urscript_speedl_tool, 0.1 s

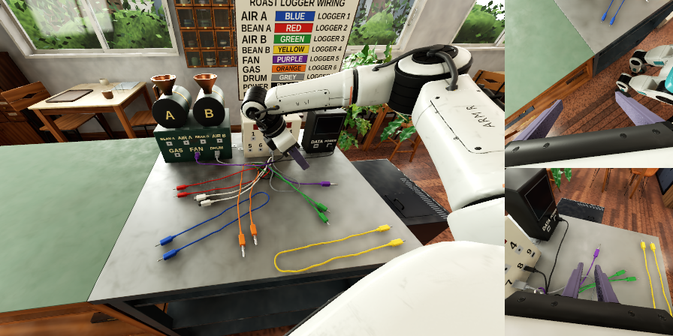R 163 358 456, 60 79 14, 22 0 -98, 28. L -468 281 -50, 10 97 24, 93 0 -36, 128. Base. Head -29 40. Camera 1302, 0 64 77, 100 0 0

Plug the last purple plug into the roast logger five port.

speedl(in_tool([0.013, 0.033, 0.125, -0.35, 0.00, 0.31]), a=5) # right
rq_move(200) # right
speedl(in_tool([0.000, 0.000, 0.000, 0.00, 0.00, 0.00]), a=5) # left
rq_move(0) # left
set_base([0.000, 0.000, 0.00])
set_head([0.00, 0.00])
